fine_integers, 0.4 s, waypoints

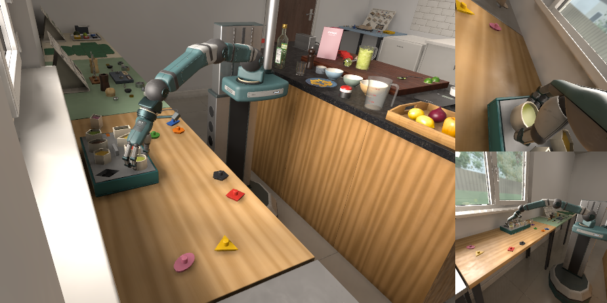R 497 -660 77, -9 -7 -99, 66 -75 0, 56, tips 15 11 125, 24 82 125, 6 82 125. Base. Camera 1457 -833 643, -78 41 -48, 44 90 5
49732,-65974,7694,28975,10972,-1651,5625,1502,1058,12456,2414,8185,12539,629,8181,12527,0,0,0

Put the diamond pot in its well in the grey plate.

49748,-65981,8356,28894,11108,-1750,6130,1503,858,12456,2411,8584,12533,624,8583,12523,0,0,1
